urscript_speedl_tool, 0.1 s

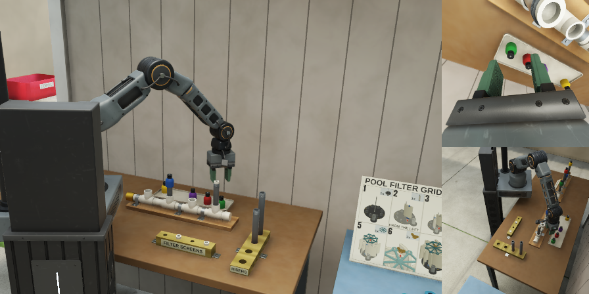R 16 625 1514, 0 100 0, -95 0 -30, 46. Base. Camera 774, 1 31 95, 100 -3 0

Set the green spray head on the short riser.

speedl(in_tool([-0.059, -0.036, 0.057, -0.01, 0.00, -0.70]), a=5)
rq_move(129)
set_base([0.000, 0.000, 0.00])
